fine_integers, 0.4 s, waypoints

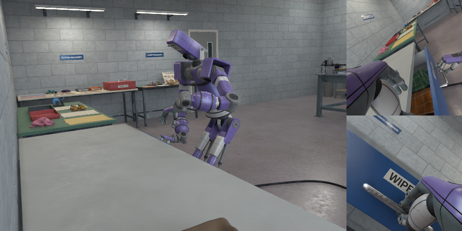R 415 -54 659, 78 0 -63, 63 0 78, 0, tips 16 42 122, 23 50 123, 5 47 123, -13 53 120. L 467 239 891, 8 -22 -97, -34 91 -24, 46, tips 15 -16 124, 21 -77 125, 4 -77 125, -12 -78 122. Base. Camera 1254 1748 1257, -47 -86 -18, -87 48 -5
41480,-5376,65901,16852,16872,8051,0,1608,4178,12213,2309,5011,12284,498,4724,12282,-1265,5287,12022,46724,23895,89108,-5422,30325,-3639,4594,1469,-1622,12399,2097,-7714,12524,385,-7719,12484,-1237,-7799,12163,0,0,0

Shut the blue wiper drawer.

42801,-5487,66302,16853,16830,8078,0,1976,6926,10788,2002,3904,11746,451,4360,11984,-1243,5135,11958,46729,23884,89119,-5421,30323,-3640,4606,1484,-1679,12400,2094,-7729,12524,387,-7727,12481,-1235,-7816,12165,-12,-5,-1
